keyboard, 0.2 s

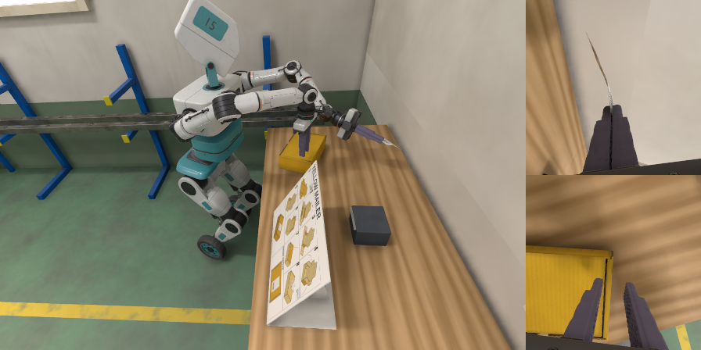R 129 688 939, -1 100 0, -50 0 -87, 30. L 440 651 940, 76 19 -62, 35 -93 14, 0. Base. Camera 820, -4 65 76, 100 7 0

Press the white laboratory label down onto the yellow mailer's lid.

L> x1 B 0 0 3.2
